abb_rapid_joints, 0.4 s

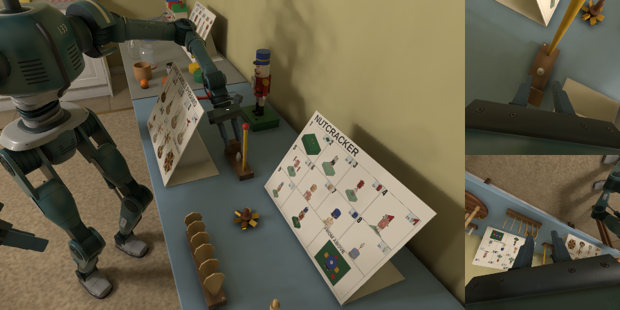R joints 74 60 -56 69 -75 91 94, 542 -375 1037, 17 52 -84, -97 -5 -22, 33. L joints 74 58 -93 94 -107 45 15, 560 276 858, 45 -22 -86, -44 -90 0, 37. Torso joints 396. Base. Camera 996 -476 1474, -39 68 -62, 86 50 0
T_ROB_R: MoveAbsJ [73.9,59.8,-55.8,69.5,-75.2,91.4,93.5], vmax, fine, tool0;
T_ROB_R: g_MoveTo 32.8;
T_ROB_L: MoveAbsJ [74.0,58.0,-92.5,93.6,-107.5,44.9,15.2], vmax, fine, tool0;
T_ROB_L: g_MoveTo 37.4;
Set_torso [395.9];
Set_base [0.0,0.0,0.0];

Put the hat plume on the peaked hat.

T_ROB_R: g_MoveTo 33.4;
T_ROB_L: MoveAbsJ [71.8,53.2,-92.8,86.5,-107.1,42.7,12.9], vmax, fine, tool0;
Set_base [0.1,0.1,0.0];
